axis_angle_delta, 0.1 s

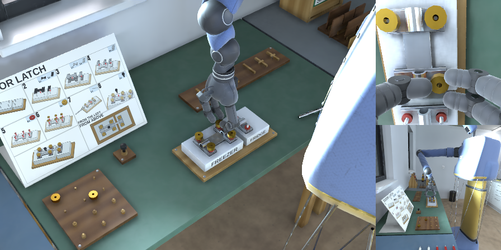R 500 -184 76, 0 1 -100, 89 -45 0, 13, tips 0 -19 159, 15 16 160, -15 17 160. Base. Camera 48 766 1111, 36 -61 -71, -86 -52 1

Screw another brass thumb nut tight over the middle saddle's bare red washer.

position: 0.0 0.0 0.0; rotation: -0.05 -0.03 -1.00 8.0; gripper: 1.2; thumb: 0.0 -0.1 0.0; index: 0.0 -0.5 0.0; middle: 0.0 0.0 0.1
